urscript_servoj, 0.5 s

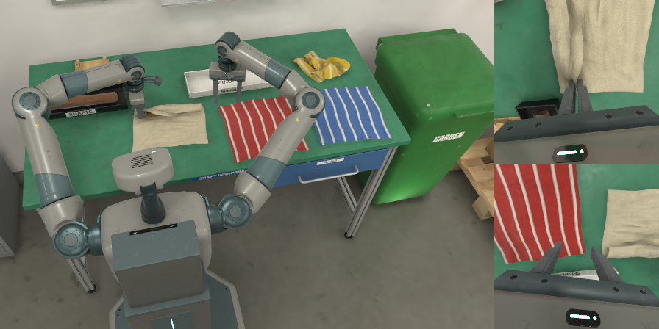R joints 124 50 -100 97 -67 103 -117, 568 -327 950, 0 0 -100, 26 97 0, 72. L joints 119 14 -102 90 -69 84 -19, 610 2 892, 12 0 -99, -99 3 -12, 7. Torso joints 443. Base. Camera -653 -50 2195, 58 -18 -80, -23 -97 5
servoj([2.1664, 0.8696, -1.7501, 1.6926, -1.1636, 1.7990, -2.0487]) # right
rq_move(112) # right
servoj([2.0760, 0.2497, -1.7755, 1.5737, -1.1996, 1.4729, -0.3337]) # left
rq_move(242) # left
set_torso([0.443])
set_base([0.000, 0.000, 0.0000])

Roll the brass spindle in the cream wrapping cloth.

servoj([2.1655, 0.8695, -1.7505, 1.6928, -1.1645, 1.7981, -2.0488]) # right
servoj([2.1359, 0.2960, -1.8171, 1.8248, -1.3603, 1.3433, -0.1335]) # left
rq_move(243) # left
set_base([0.000, 0.000, 0.0001])
